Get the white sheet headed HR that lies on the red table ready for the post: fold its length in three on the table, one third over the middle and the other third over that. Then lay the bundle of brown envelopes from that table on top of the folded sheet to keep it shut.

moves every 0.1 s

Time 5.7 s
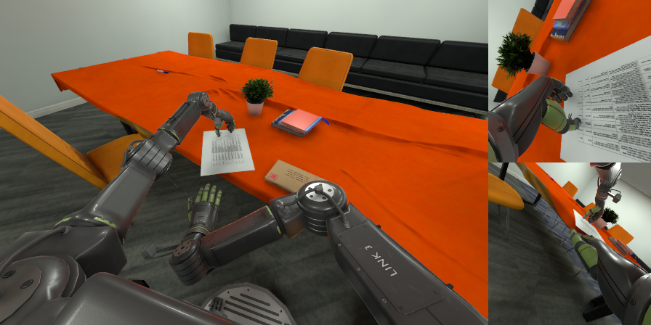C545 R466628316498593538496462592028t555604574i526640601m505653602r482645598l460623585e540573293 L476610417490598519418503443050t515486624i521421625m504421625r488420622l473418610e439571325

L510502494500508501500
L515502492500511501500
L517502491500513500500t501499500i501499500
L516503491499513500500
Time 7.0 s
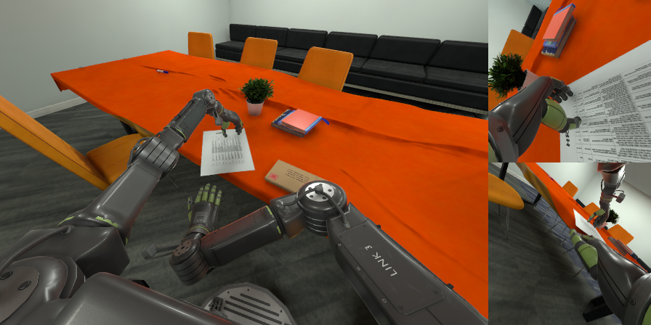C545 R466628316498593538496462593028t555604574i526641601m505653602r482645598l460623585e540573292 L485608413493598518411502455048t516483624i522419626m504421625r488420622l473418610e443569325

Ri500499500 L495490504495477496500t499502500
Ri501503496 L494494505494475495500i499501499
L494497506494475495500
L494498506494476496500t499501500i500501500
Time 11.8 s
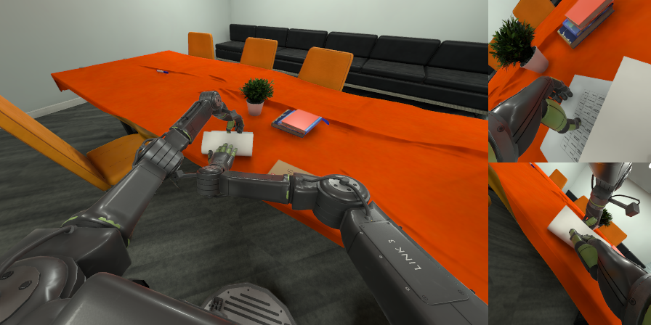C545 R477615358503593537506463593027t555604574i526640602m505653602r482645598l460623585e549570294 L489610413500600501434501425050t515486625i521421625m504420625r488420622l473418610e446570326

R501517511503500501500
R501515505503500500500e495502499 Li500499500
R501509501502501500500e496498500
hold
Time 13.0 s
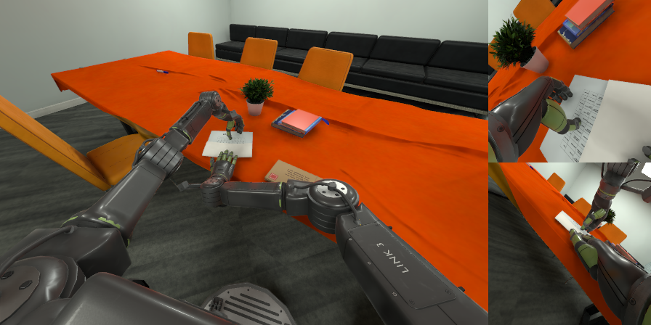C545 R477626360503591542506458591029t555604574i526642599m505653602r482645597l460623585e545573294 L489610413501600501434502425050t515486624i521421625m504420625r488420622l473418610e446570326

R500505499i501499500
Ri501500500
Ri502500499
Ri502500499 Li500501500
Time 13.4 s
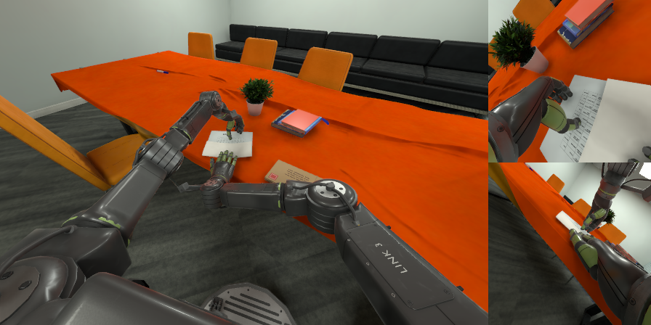C545 R476627361503590543506457590030t555604574i526644597m505653601r482645597l460623585e545573294 L489610413500600501434501425050t515485624i521420625m504420625r488420622l473418610e446570326

Ri502500498
Ri503500498
Ri503500497m499500501
Ri503501496e498495501
R501502499i502501495m499499502 Lt501501500
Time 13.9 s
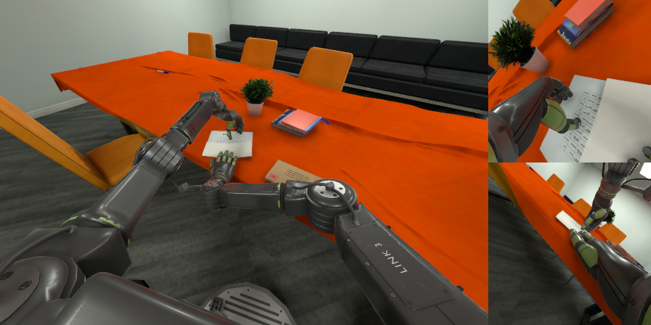C545 R476627360503590543506457590031t555604574i528644595m504655600r482646596l460623585e544572294 L489610413500600501434501425050t515485624i521421625m504420625r488420622l473418610e446570326

R501502499i501501498r501499501
R501498498498500500500i499499502m500497503r501499502
R501486496496500500500i498498505m500497504r501498503e506500501
R501474492495500500500i498497505m500497504r501498503e510501501 L500501498500498500500
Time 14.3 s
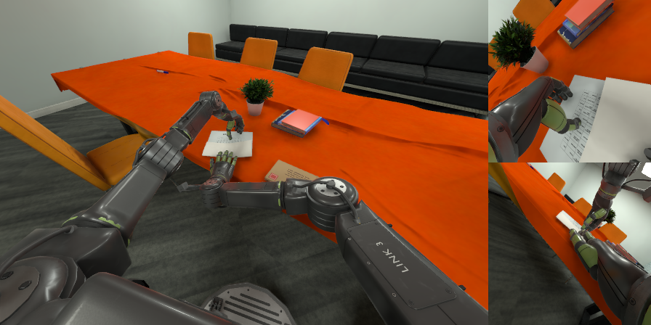C545 R477625359503591541506459591030t555604574i528644595m504653602r482645597l460623585e545571294 L489610413501600501434501425050t515486624i521421625m504420625r488420622l473418610e446570326

R500467484496499501500i499499503m500499501r500499501e512497502 L500495498500491500500
R497468473496498501500i500500501m500500499r500500499e510492503 L500488498500484500500
R492481461498497500500e503494502 L500479498501477500500
R488493452499497500500e499503499 L501475497501472500500t499500500
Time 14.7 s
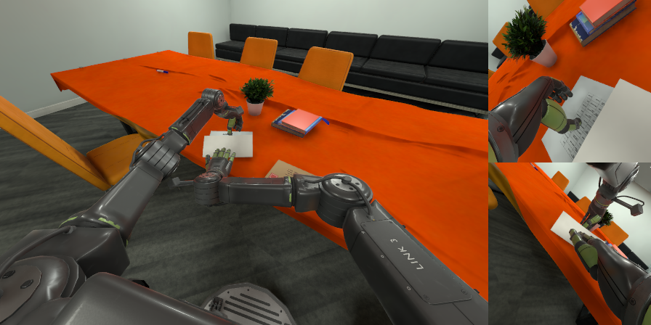C545 R475614348501593536504464593029t555604574i527644597m504652603r483644598l460623585e550569294 L489606412500600501452501412050t516486624i521421625m504420625r488420622l473418610e443571325

R486499449500496500500i500501499e495511497 L500476494500470500500
R486501449500496500500e490512496 L499480492500470500500
R486502450500496499500e488506497 L498486489500469500500
R487506453499496499500i500501499e485504497 L498489485500469500500
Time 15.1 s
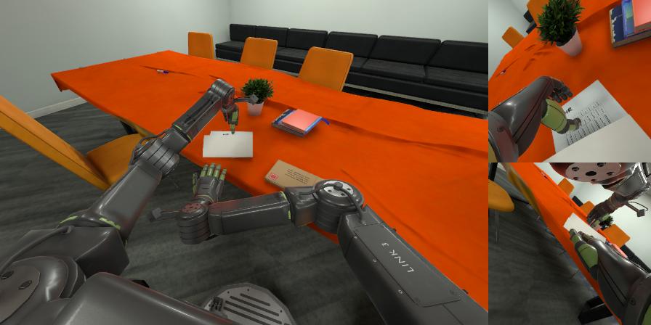C545 R468615326499593537498463593030t555604574i527645596m504653602r483645597l460623585e546573293 L488598409500600501496501400050t515486624i521421625m504420625r488420622l473418610e443570325

R491519464499497500500e486502498 L497494482500470500500
R494529476e488502498 L497496480500470500500
R498529488e491502498 L497498479500470500500
R500523496e494502498 L497498478500470500500
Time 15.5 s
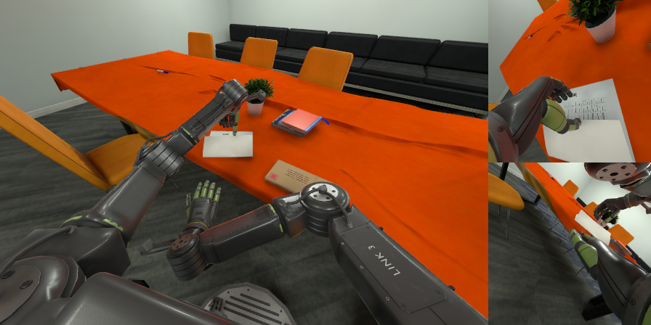C545 R466625316498593536496464593030t555604574i527645595m504653602r483645597l460623585e541574293 L486596402500600501540501408050t515486624i521421625m504420625r488420622l473418610e446571325

R501512499 L496498478499470500500
L497498479499471500500
L497498482499476500500
L499498485499481500500e505491502
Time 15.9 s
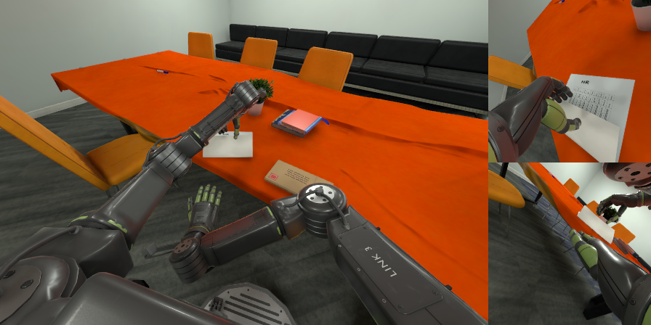C545 R466629315498593536496464593030t555604574i527645595m504653602r483645597l460623585e541575292 L484596394500600501571501430050t515486624i521421625m504420625r488420622l473418610e451572325

L499499487500484500500e493471508
L497499486500480500500e488457508
L494499483499475500500e494450506
L494499482499472500500e502456503
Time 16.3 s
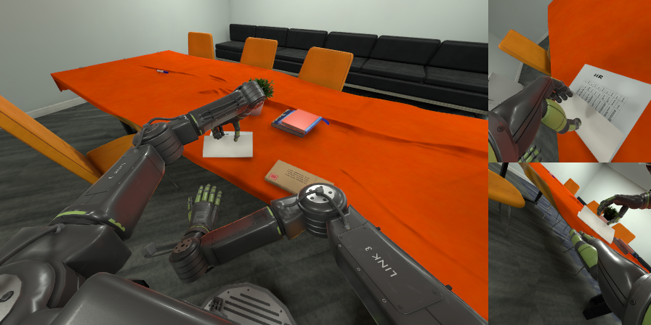C545 R466628315498593536496464593030t555604574i527645595m504653602r483645597l460623585e541575292 L484596387499600500591501458050t515486624i521421625m504420625r488420622l473418610e449556328

Re501500500 L494500483500470500500e509465500
L497504486500470499500e516477499
L498509491500470499500e521490498
L500512494500473500500e524499497
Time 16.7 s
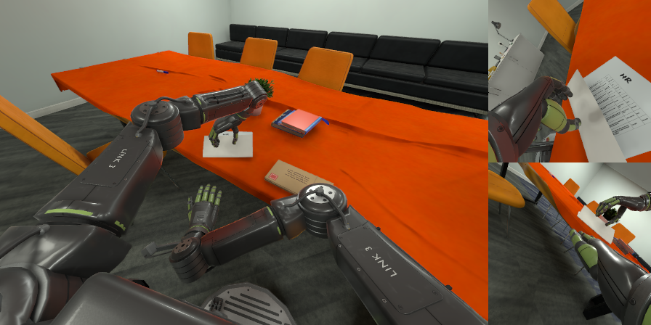C545 R466628316498593536496464593030t555604574i527645595m504653602r483645597l460623585e541575292 L481599381500600500600500502050t515486624i521421625m504420625r488420622l473418610e455546328

L500511497500480500500e521504498
L501507499500488500500e514505497
L501503499500495500500e507503498
hold
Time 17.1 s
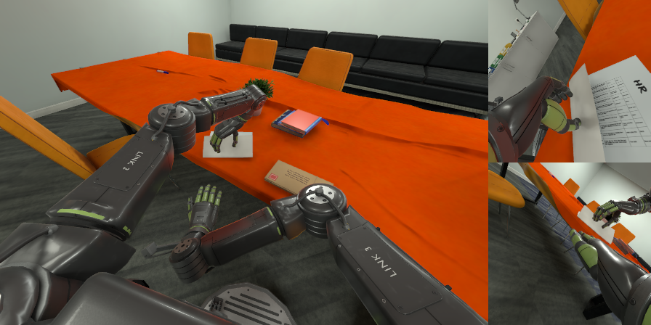C545 R465629316498593536496464593030t555604574i527645595m504653602r483645597l460623585e540575292 L481603381500600500597500523050t515486624i521421625m504420625r488420622l473418610e461548327

L500498498
hold
hold
L501503499
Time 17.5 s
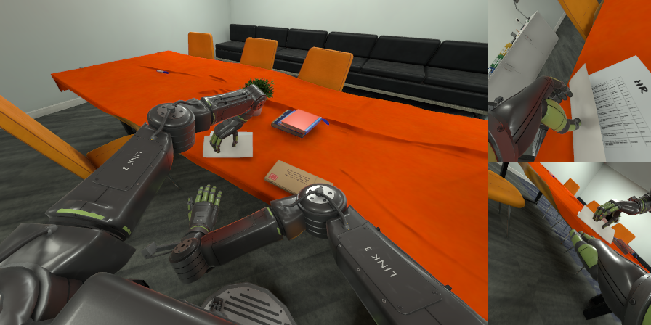C545 R465629315498593536496464593030t555604574i527645595m504653602r483645597l460623585e541575292 L481603381500600500597500522050t515486624i521421625m504420625r488420622l473418610e461547327

L502509498500499500500
L503514498
L503515498501499500500
L502513498501499500500
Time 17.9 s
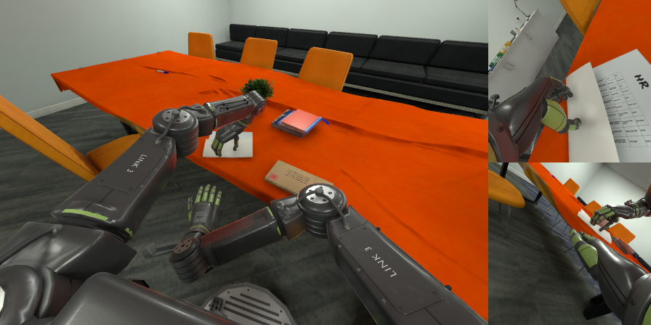C545 R465629316498593536496464593030t555604574i527645595m504653602r483645597l460623585e541575292 L482608381500600500597500523050t515486624i521421625m504420625r488420622l473418610e462551327

L501510498500499500500
L501506498
L501503499t500499500
hold
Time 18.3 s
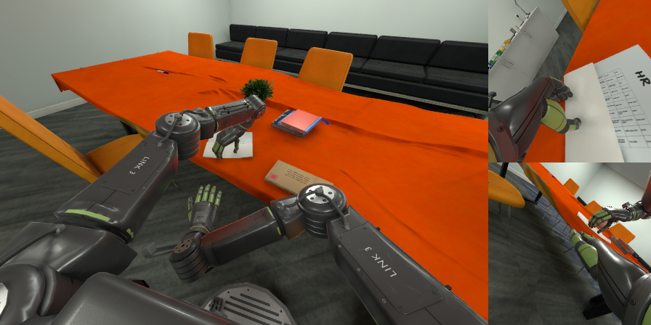C545 R465629316498593536496464593030t555604574i527645595m504653602r483645597l460623585e541575292 L483611381500600500597500525050t515486624i521421625m504420625r488420622l473418610e463552327

hold
Lm500501500
L500503499t501500500
L500502503500505500500
L500501509500510501500
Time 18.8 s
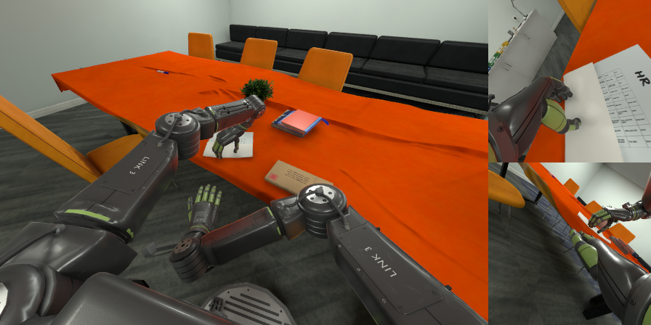C544 R465629316498593536496464593030t555604574i527645595m504653602r483645597l460623585e541575293 L482611382501600500598499520050t514486624i521421625m504420625r488420622l473418610e462552327

L500501516500514501500m500501501
L501501521500517500500i500499500
L501500523500519500500t503500501
L500500522500520501500
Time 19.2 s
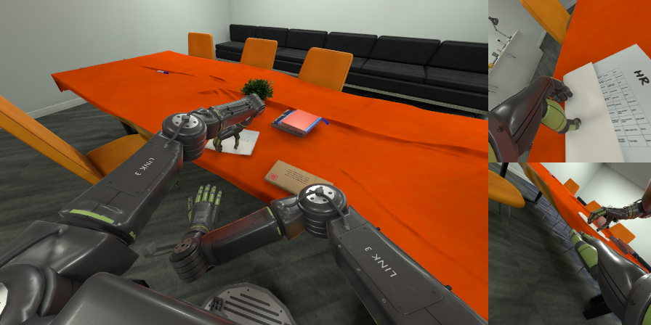C545 R465629316498593536496464593030t555604574i527645595m504653602r483645597l460623585e541575292 L482611391500600499600500495050t515486624i521420625m504421625r488420622l473418610e466553326

L500501514500523501500
L500501505501526500500t503499500
L499501500500531500500
L500502499500536500500m501499500
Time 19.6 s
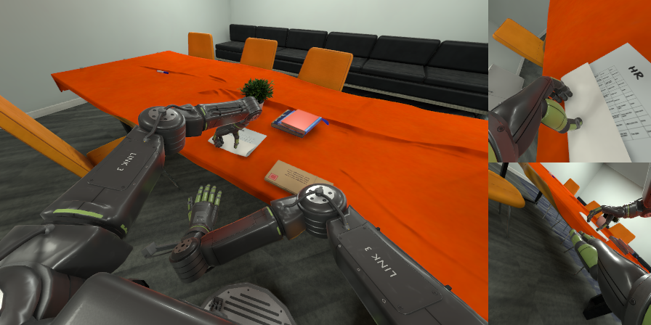C545 R465629316498593536496464593030t555604574i527645595m504653602r483645597l460623585e541575292 L483611393500600500589500454050t518486625i521420625m504422626r488420622l473418610e454550328

L500502498500540501500
L500502497499544501500t498499500
L500502497499547501500t496499500m500499500
L500502497499548500500
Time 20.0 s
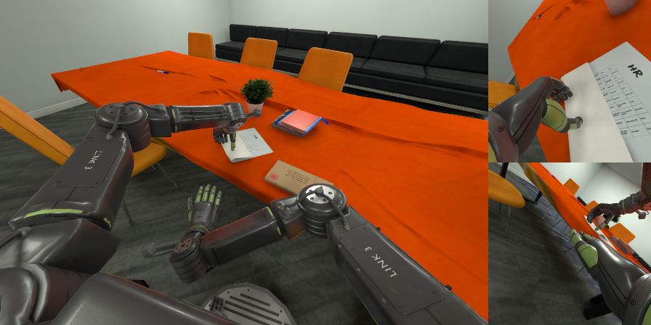C545 R465629316498593536496464593030t555604574i527645595m504653602r483645597l460623585e541575292 L483610393500600500543500410049t518485625i521420625m504420625r488420622l473418610e435547327

L500502497499548500500t495500500
L500502498499548500500
L501502498499548500500t496500500i501500500
L501502497499548500500t499501500
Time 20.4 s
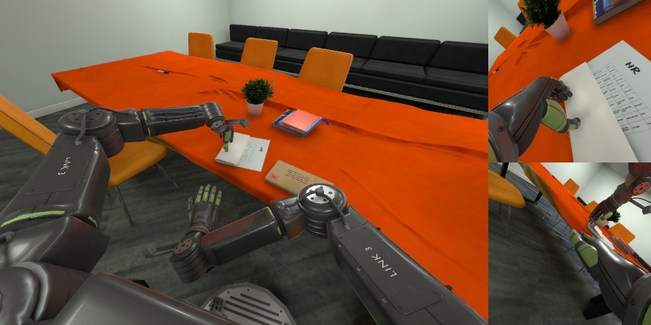C545 R466629316498593536496464593030t555604574i527645595m504653602r483645597l460623585e541575293 L483610393499600500474500403049t513485625i521420625m504421625r488420622l473418610e420548323

L501502497499548499500t501501500i501501500
L502502498499546498500m500499500
L501502499499546499500
L501501498500545501500
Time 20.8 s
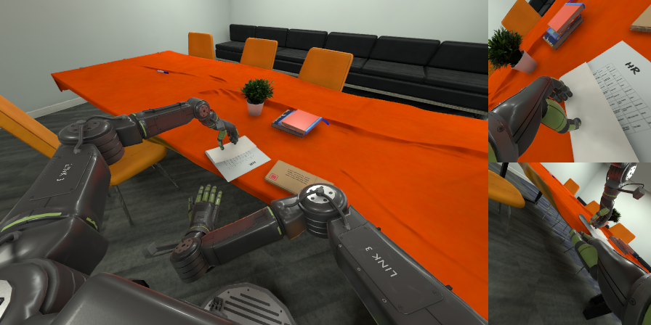C545 R466629316498593536496464593030t555604574i527645595m504653602r483645597l460623585e541575292 L483610394500600500419500441050t515486625i521420625m504421625r488420622l473418610e417554321

L501501497500542500500
L501501497500537500500
L501501498500531500500
L501501498499523500500m500499501
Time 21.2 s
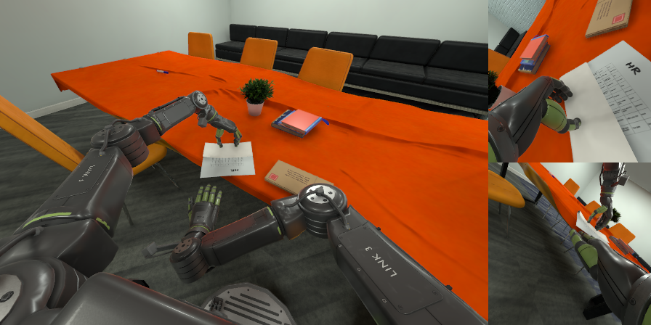C545 R466629316498593536496464593030t555604574i527645595m504653602r483645597l460623585e541575292 L483610394501600501401501487050t515486625i521421625m504421625r488420622l473418610e428559325

L501501497499515501500
L501501497500507501500i500501501
Lm500498501
hold
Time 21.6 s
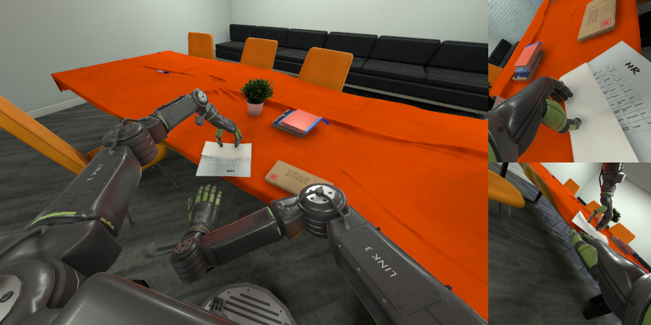C545 R466629316498593536496464593030t555604574i527645595m504653602r483645597l460623585e541575292 L483610393501600501400501496050t515486625i521421626m504421625r488420622l473418610e433559326

L500502498
hold
hold
R503506508501498500500e504494503 L500502498500501500500i501501499
R506513517501496500500e505491504 L500502498500501499500
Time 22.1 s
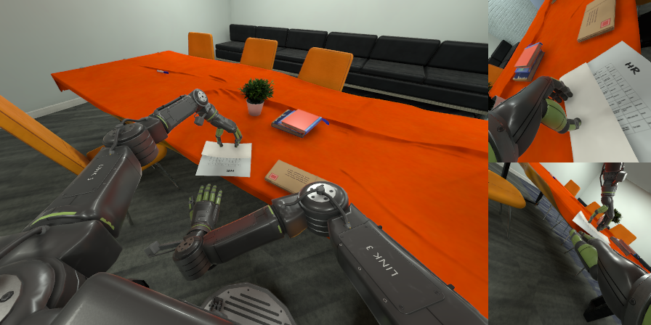C545 R466631318498593536494464593030t555604574i527645595m504653602r483645597l460623585e541574293 L483610393502600501400502496050t515486624i521421626m504421626r488420622l473418610e433559326

R507513523501496500500e507490504
R506510526501496500500e505492503 Li500499500
R504505528 L500502498500500500500m500498500
R503499526
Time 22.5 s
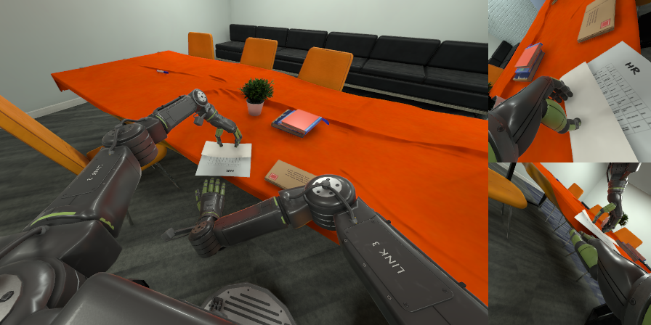C545 R468635328497593537489463592030t555604574i527645595m504653602r483645597l460623585e544570294 L483610393502600501400502496050t515486624i522421625m504421626r488420622l473418610e433559326

R502488517501500501500e507500501
R501479508e509501501
R502475503e509500501
R504475502500502500500e508502500
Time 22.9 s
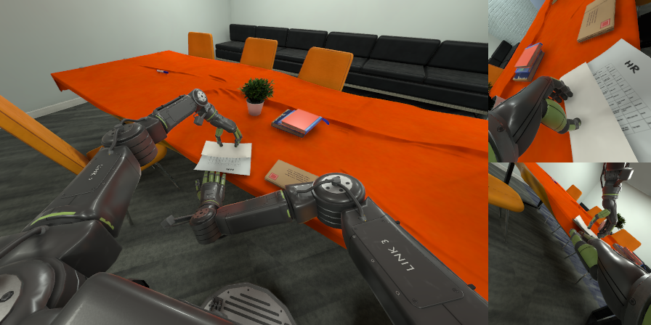C545 R469627334496593537490462592030t555604574i527645595m504653602r483645597l460623585e548569295 L483610393502600501400502496050t515486624i522421625m504420625r488420622l473418610e433559326

R511482505500508500500e506505499
R517490508500512500500e503508498 Lt501500500
R517489513500511500500e503505499 Lm500499500
R512485517500507500500e503501500
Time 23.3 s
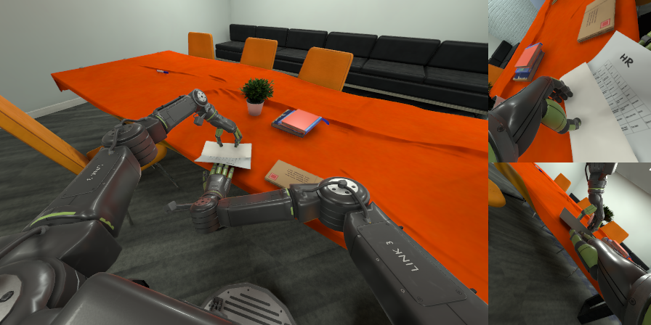C545 R475620339501593537504463593030t555604574i527645595m504653602r483645597l460623585e550572294 L483610393502600501400502496050t515486624i522421625m504420625r488420622l473418610e433559326

R507484521501504500500e500497501
R503487523e500499500 Lm499500500
R500494524e498502499
R500502523
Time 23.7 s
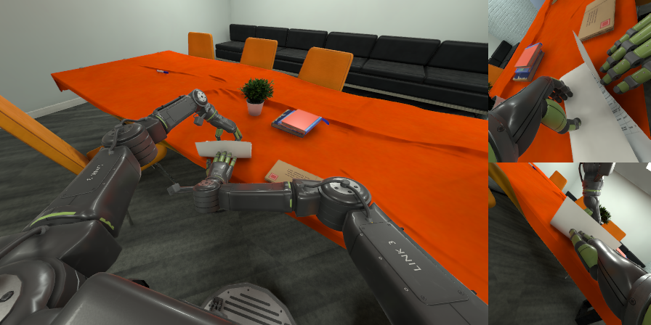C545 R476617349503593538506462592030t555604574i527645595m504653602r483645597l460623585e550572294 L483610393502600501400502497050t515486624i521421625m503420625r488420622l473418610e433559326

R500506519
R501508515 L500500499m501501500
R501505509 L500491502503500500500
L501483506506500500500
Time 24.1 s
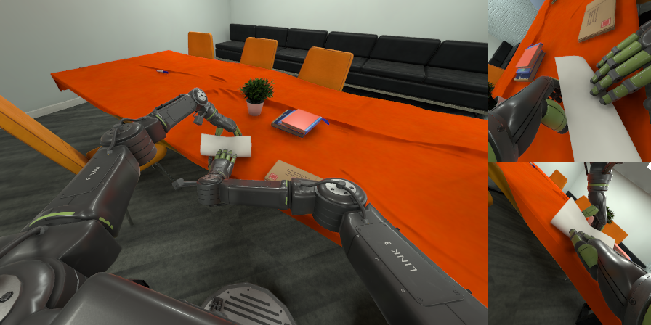C545 R476620355503593538506462592030t555604574i527645595m504653602r483645597l460623585e548572294 L483608394502600503400502497050t515486624i521421625m504421625r488420622l473418610e432559326

L500485514509500500500
R501498499 L500496518509500499500
R502499507 L501507513509500498500
R502500514501500500500 L501514504508500498500
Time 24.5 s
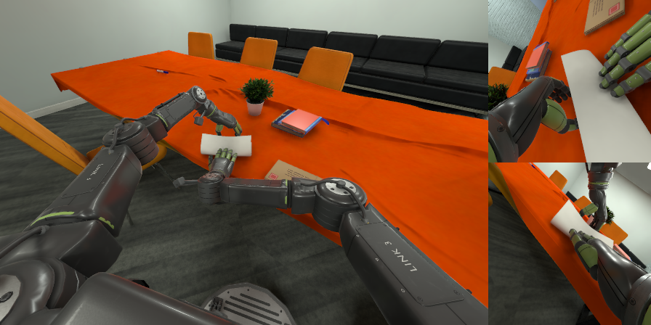C545 R477620357503592538506462592030t555604574i527645595m504653602r483645597l460623585e548572294 L483608401503599516400504497050t516486624i521421625m504421625r488420622l473418610e433558326

R501502515502500500500 L499510499t499500500
R501504512
R502503507501500500500e496498500 L501500498
hold
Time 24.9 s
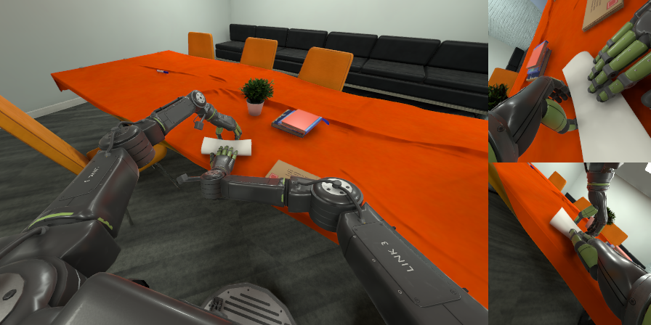C545 R477621362503592540506460592030t555604574i527645595m504653602r483645597l460623585e546572294 L483610401504598519400505497049t515486624i521421625m504421625r488420622l473418610e431560325

hold
R500499499
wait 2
L501495500502500500500
L501490502503499501500t501500500
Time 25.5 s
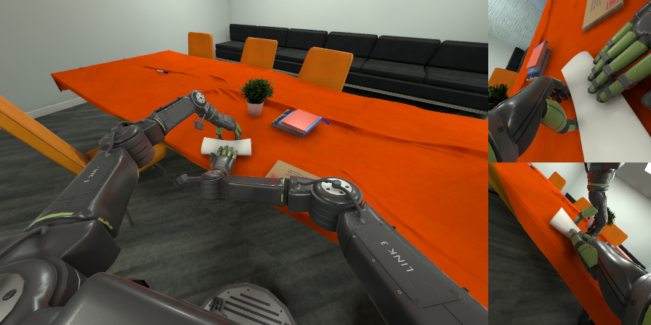C545 R477621362503592540505460592030t555604574i527645595m504653602r483645597l460623585e546571294 L483609401504598520400504497050t515486624i521421625m504421625r488420622l473418610e430560325

L501491507504499501500
L501497510505500501500
L502503507504500501500
L501506502502499501500
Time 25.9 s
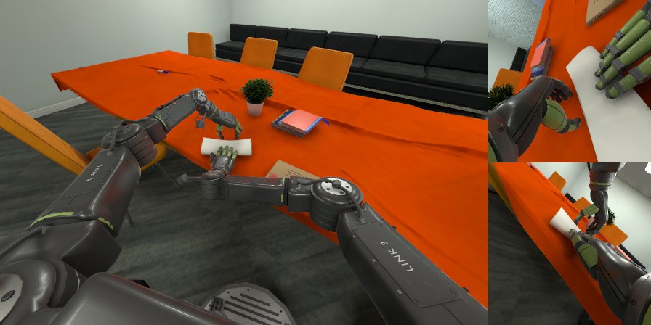C545 R477621362503592540506460592030t555604574i527645595m504653602r483645597l460623585e546571294 L483608405502597525400503496050t515486624i521421625m504421625r488420622l473418610e432560326

R500499503 L500504500
R500500506 L500501499501500500500t499500500
R501500507
R501500506
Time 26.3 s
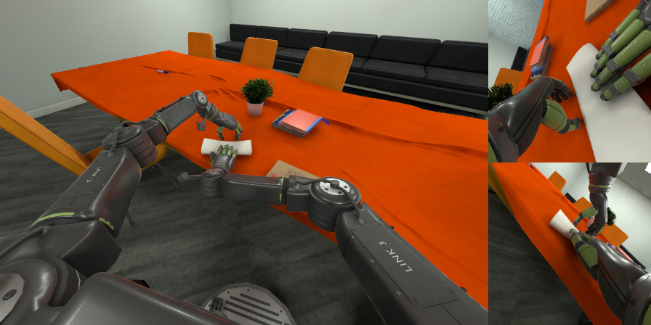C545 R477622364503592540505460592030t555604574i527645595m504653602r483645597l460623585e545571294 L483610406502596526400503495049t515486624i521421625m504421625r488420622l473418610e432560325

R501499504501500501500 Li499500500
hold
hold
hold
hold
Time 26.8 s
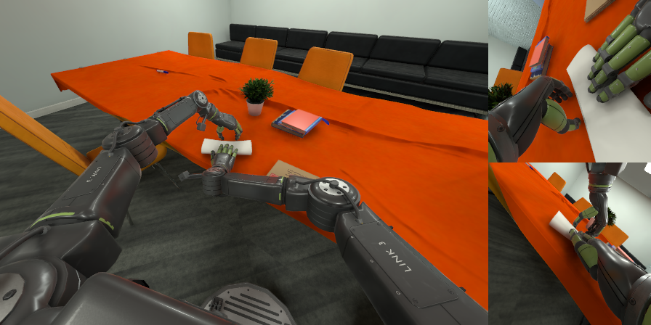C545 R477622365502591540506460591030t555604574i527645595m504653602r483645597l460623585e545571294 L483610406502596526400503496050t515486624i520421625m504421625r488420622l473418610e432560325

R501504502
R501510505501500499500
R501511504e492502499 Li501500500
R501510501e494500499 Le501497501
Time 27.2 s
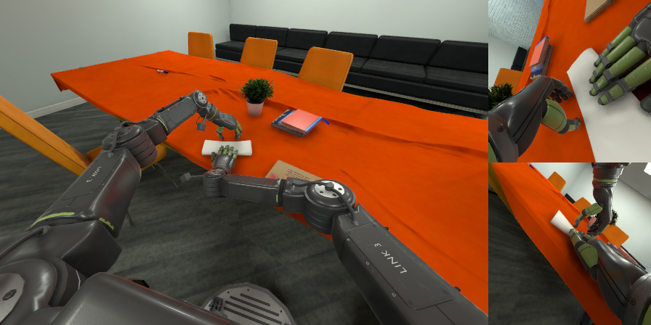C545 R477625367503591541505459591030t555604574i527645595m504653602r483645597l460624584e543572293 L483610406502596526400503496050t515486624i521421625m504421625r488420622l473418610e432560325

R501508500l500499501e495501499
R500507499e495501499
R500506498e497503499
Ri500498502l499497503
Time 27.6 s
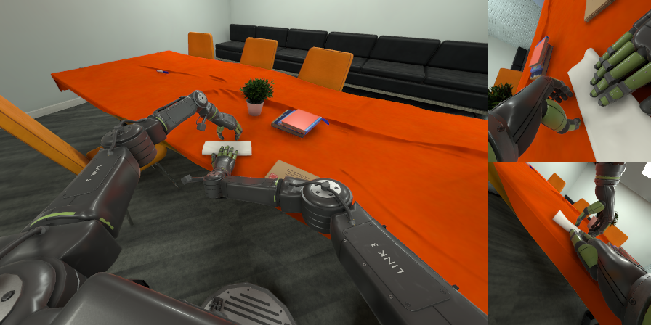C545 R477627368503591542505457590032t555604574i526646593m504654600r482645597l461625583e542572293 L483610406502596526400503496050t515486624i521421625m504421625r488420622l473418610e432559326

Rm501499502
Ri501497503l499497504
R501503498i501496504m501498504r500499502l499497504 Li499499500
Rm501497504l499496504
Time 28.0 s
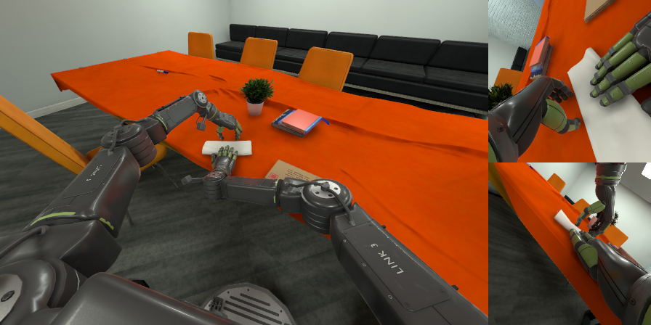C545 R477627368503590543505457590031t555604574i527645595m504656600r482646596l460624584e542572293 L483610406502596526400503496050t515486624i521421625m504421625r488420622l473418610e432559326

Ri500496504m501496504r500498503
Ri500496504
Rm501497503
Rr501499501 Li501500500
Ri500497504m501497502
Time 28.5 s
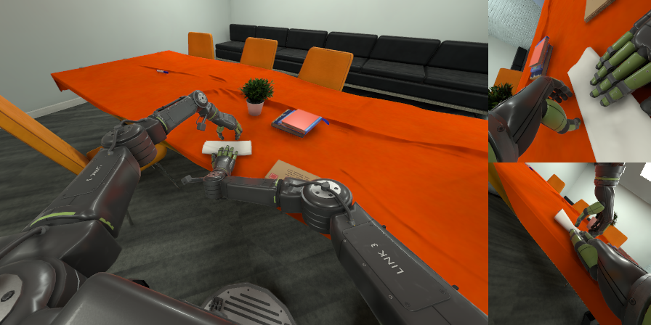C545 R477627368503590543505457590030t555604574i527643596m504654602r482645598l461622586e542572293 L483610406502596526400503496050t515486624i521420625m504421625r488420622l473418610e432559326

R501496496497500501500m501497502 L500493499500499501500
R502484495496499502500m501497501l498498502e509496503 L500486500499497501500
R505468494495499502500m501497501e516493504 L501480500499496501500
R509453492495498501500i500502498m500500498r499501499l500502498e521485506 L502478499498496501500
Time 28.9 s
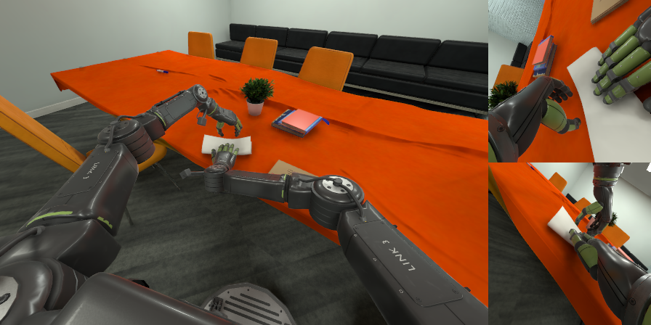C545 R478621366502592539505461592026t555604574i527640600m505650605r483644598l459620588e546570294 L483605406500597525400502492050t515486624i521420625m504421625r488420622l473418610e432557326

R523457486496500501500i500503497m500503497e532481506 L501478499498496501500
R543473480497503501500m499501500l501502498e546488502 L501479499499496501500
R557486476498506500500m499501500 L505477497498494501500
R562492475498507500500m500501499e555485494 L511475493497492500500
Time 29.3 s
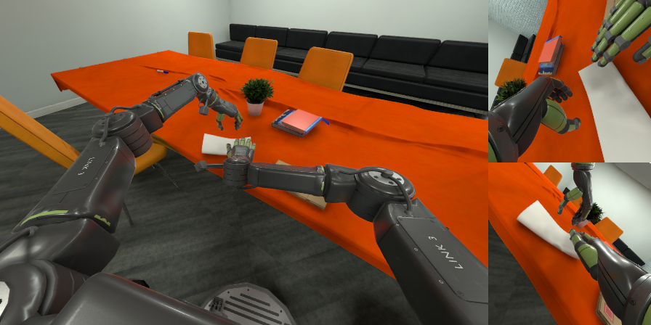C545 R497607357502594535509465593029t555604574i527643597m504652603r482645597l460622585e565565295 L484595405496598521401500483050t515486624i521420625m504421625r488420622l473418610e432552326

R563494475498507500500e554483490 L523480484496490499500
R563494476497506500500m500501499e552487485 L533489474495488499500
R563495477497506500500 L541495468494487498500
R564497479498506500500 L543498466494487498500
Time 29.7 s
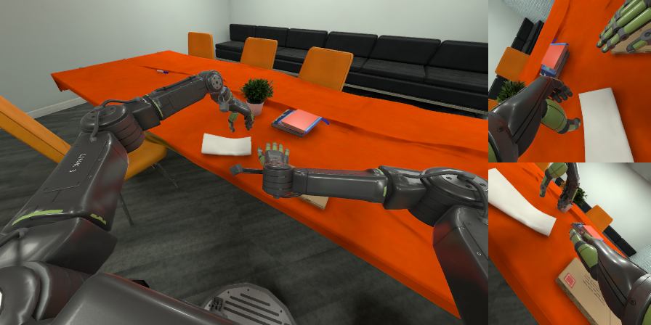C545 R524605348505595532518467593030t555604574i527643597m504653602r482645597l460622585e589559288 L499591394495599513406500466050t515486624i521420625m504421625r488420622l473418610e429547325

R565497480498505500500 L543500465494487498500e506490501
R566497481498504500500 L542500464495487497500
R565497482498504500500 L540500463496487497500
R564497483498504500500 L539501461497486498500
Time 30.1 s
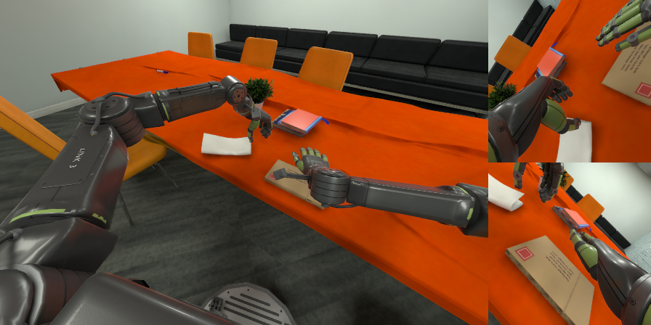C545 R549604341506595530523469592030t555604574i527643597m504653602r482645597l460622585e611555272 L514591380497600506413500451050t515486624i521420625m504421625r488420622l473418610e431543326

R564498483498504500500 L538502460498486498500
R565498483499504500500 L536502459499486498500
R564497484499504500500 L535502458499486498500e524488502
R563496484498504500500 L535502458499486498500e527487501
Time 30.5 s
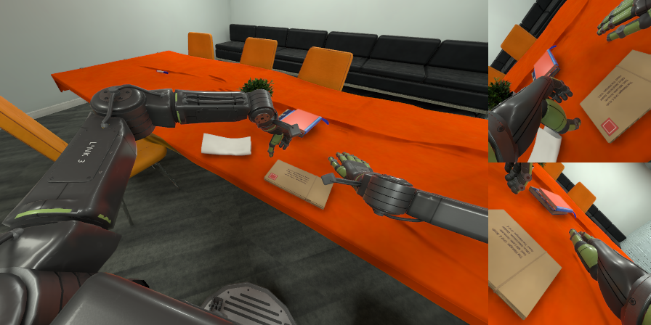C545 R581603333508596527529472591030t555604574i527643597m504653602r482645597l460622585e626553249 L532593360498600503427501432050t515486624i521420625m504421625r488420622l473418610e439538327

R562497484498503500500 L534503459500486498500
R559498484499503500500 L533503460500486498500
R549497487499503500500 L528501466499488498500
R535497491499503500500 L521500475499491498500
